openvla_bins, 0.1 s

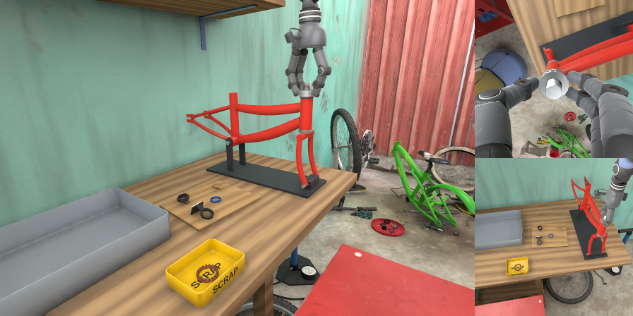R 209 -207 806, 5 95 32, -48 -26 84, 46, tips 0 -37 177, 15 32 178, -15 31 179. Base. Camera 1169, -4 -95 -32

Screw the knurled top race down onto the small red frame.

128 128 128 128 139 132 47 128 135 126 128 123 127 128 123 127 128 128 128
